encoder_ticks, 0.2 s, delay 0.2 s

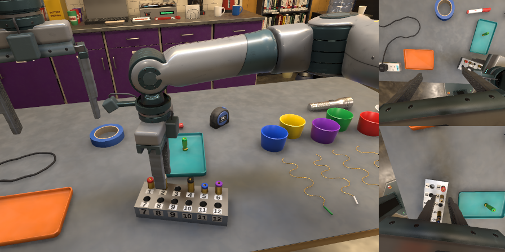R joints 87 10 -94 91 87 -86 19, 589 41 74, 0 0 -100, 88 -47 0, 40. L joints 103 39 -89 96 -79 98 -122, 624 220 257, 0 0 -100, 0 -100 0, 128. Torso joints 690. Camera 161 112 481, 80 -27 -53, -34 -94 -4
3040,2167,980,3081,3038,1073,2261,40,3220,2491,1036,3142,1148,3162,661,128,690

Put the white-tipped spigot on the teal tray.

3032,2166,970,3078,3029,1085,2261,40,3220,2491,1036,3142,1149,3162,661,128,690
